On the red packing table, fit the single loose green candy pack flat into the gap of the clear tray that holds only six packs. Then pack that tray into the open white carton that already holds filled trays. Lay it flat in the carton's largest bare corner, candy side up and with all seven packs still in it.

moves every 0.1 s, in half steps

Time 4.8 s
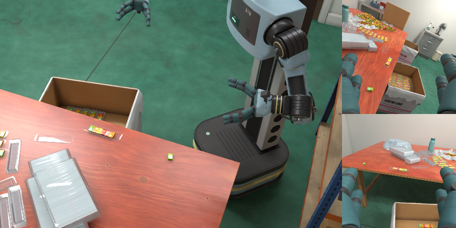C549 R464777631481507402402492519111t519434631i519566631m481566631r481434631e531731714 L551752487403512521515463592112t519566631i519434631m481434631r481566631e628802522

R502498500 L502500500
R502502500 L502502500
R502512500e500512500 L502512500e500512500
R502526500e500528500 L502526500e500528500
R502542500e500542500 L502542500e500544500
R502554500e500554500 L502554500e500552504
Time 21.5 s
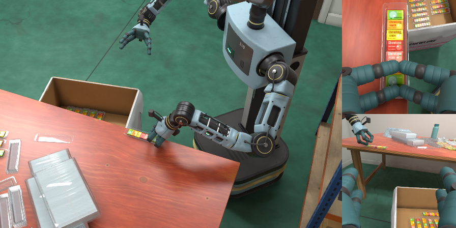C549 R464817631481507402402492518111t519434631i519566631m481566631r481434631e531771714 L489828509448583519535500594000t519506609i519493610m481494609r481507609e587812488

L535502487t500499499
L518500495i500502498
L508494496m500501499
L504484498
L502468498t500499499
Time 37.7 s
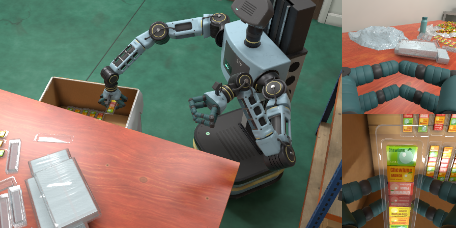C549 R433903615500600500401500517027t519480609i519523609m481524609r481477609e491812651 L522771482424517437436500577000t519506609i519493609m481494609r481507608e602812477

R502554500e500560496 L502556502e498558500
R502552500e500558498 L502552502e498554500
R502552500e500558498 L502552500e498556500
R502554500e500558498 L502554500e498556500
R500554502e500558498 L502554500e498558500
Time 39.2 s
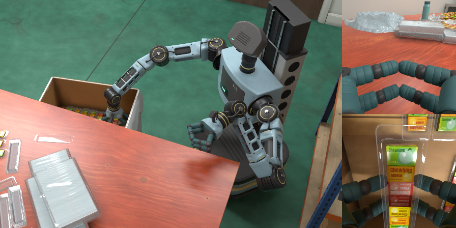C549 R432938615500600500401500517027t519480609i519523609m481524609r481477609e491848651 L522805482424517437436500577000t519506609i519493609m481494609r481507608e601848477

hold
R502506500
hold
hold
R502518510
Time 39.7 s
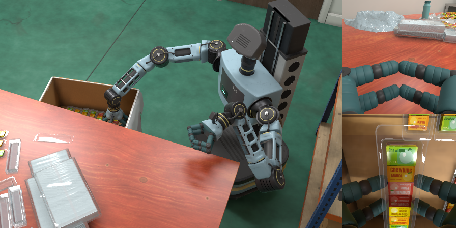C549 R433939615500600500401500517027t519480609i519523609m481524609r481477609e491850651 L522806482424517437436500577000t519506609i519493609m481494609r481507608e601850477

R501534520500502500500
R501546526500504500500
R501548526
R501540518 L502500502
R502530510
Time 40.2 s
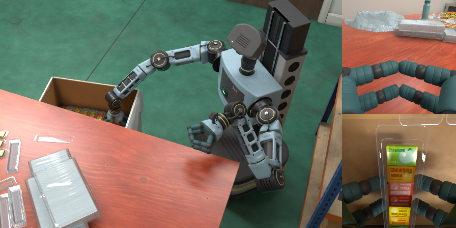C549 R432948619500600500402500518027t519480609i519523609m481524609r481477609e492856651 L522806482424517437436500577000t519506609i519493609m481494609r481507608e601850477

R502520504
R502514502
hold
hold
hold
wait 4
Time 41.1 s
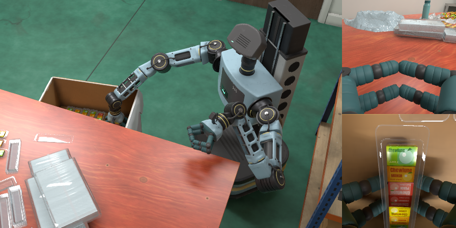C549 R432950620500600500402500518026t519480609i519523609m481524609r481477609e493858650 L522806482424517437436500577000t519506609i519493609m481494609r481507608e601850477

Rt500498500i500502501m500502501r500498501
Rt500496500i500503502m500503502r500497502
Rt500489505i500510508m500510508r500490508
Rt500485509i500517512m500516513r500483513
Rt500488509i500518512m500516513r500482513
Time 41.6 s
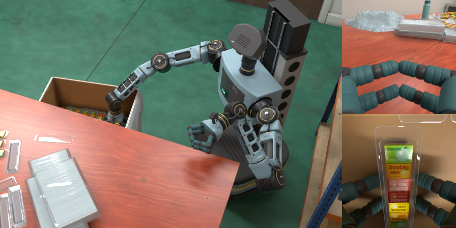C549 R432949620499600500402499518042t519471613i519529614m481529614r481472614e492858650 L523806482424517437436500577000t519506609i519493609m481494609r481507608e601850477

Ri500517510m500517511r500481511
Ri500513506m500515508r500482508
R504520502m500515505r500482505
hold
R506522502m500513502r500483502
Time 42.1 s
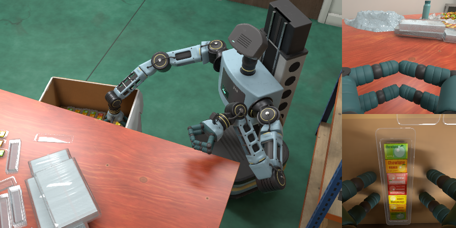C549 R432947619499600501402499518064t519464619i519544623m481537623r481464622e492857649 L523806482424517437436499577000t519506609i519493609m481494609r481507608e601850477

R506520502i500501500m500513502
R506518502i500499499m500513501r500484501
R504516502i500498499
R504512504i500496498m500512500
R504510504i500493496r500492500
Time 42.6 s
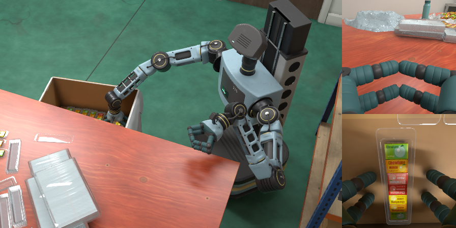C549 R432947619499600501402499519062t519464619i519543623m481541623r481455623e492857650 L523806482424517437436500577000t519506609i519493609m481494609r481507608e601850477

R504508502m500509500r500494500
R504504502i500495497m500506500r500497500
R504502502m500503500r500498500
R502492502m500501500r500500499
R502476502m500499500r500501499 Lm500501499
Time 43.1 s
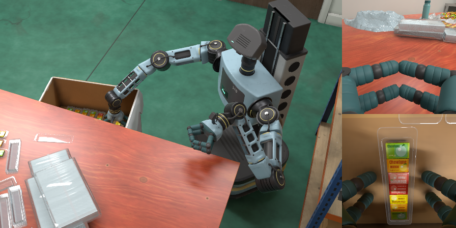C549 R432947620500600501402500518056t519464619i519536619m481547623r481454623e492856651 L522806482424517437436500577000t519506609i519493609m481494609r481507608e601850477

R502444500m500497499r500504498
R500406500m500491496r500508496e493434534
R500380498m500490496r500508497e493422534
R500366496
R500362492m500496498
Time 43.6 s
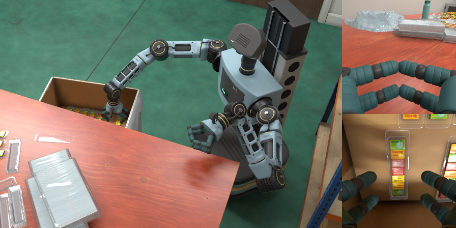C549 R432929619499600500402499518055t519464619i519536619m481538619r481463619e491842659 L522806482424517437436500577000t519506609i519493609m481494609r481507608e601850477

R500362492r500501499
R500362490e506438510
R500362490e508438502 Lm500502499
R500360490
R500360490
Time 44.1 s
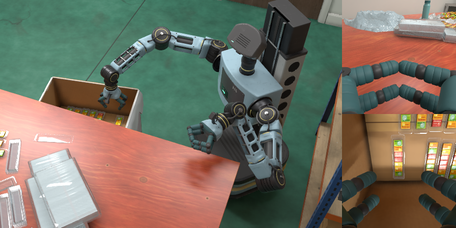C549 R432900617499600500402499518055t519464619i519536619m481536619r481464618e492829662 L522806482424517437436500577000t519506609i519493609m481494609r481507608e601850477

R500384492
R500428496
hold
hold
hold
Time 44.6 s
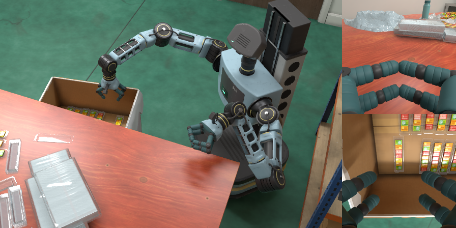C549 R432885616500600500402500518055t519464619i519536619m481536619r481464618e493824662 L522806482424517437436500577000t519506609i519493609m481494609r481507608e601850477

hold
hold
hold
R502500498
hold
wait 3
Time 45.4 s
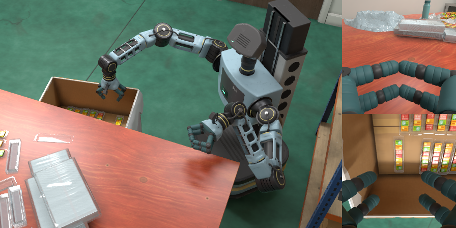C549 R432885616500600500402500518055t519464619i519536619m481536619r481464618e493824661 L522806482424517437436500577000t519506609i519493609m481494609r481507608e601850477

hold
hold
hold
hold
hold
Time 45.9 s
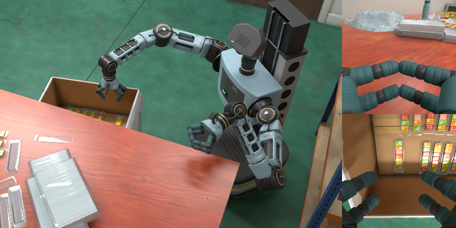C549 R432885616500600500402500518055t519464619i519536619m481536619r481464618e493824661 L522806482424517437436500577000t519506609i519493609m481494609r481507608e601850477

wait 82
Lr500499499
hold
hold
hold
hold
hold
hold
hold
Lr500498499
hold
hold
hold
hold
hold
hold
hold
hold
hold
hold
hold
hold
hold
hold
hold
hold
hold
hold
hold
hold
hold
hold
hold
hold
hold
hold
hold
hold
hold
hold
hold
hold
hold
hold
hold
hold
hold
hold
hold
hold
hold
hold
hold
hold
hold
hold
hold
hold
hold
hold
hold
hold
hold
done
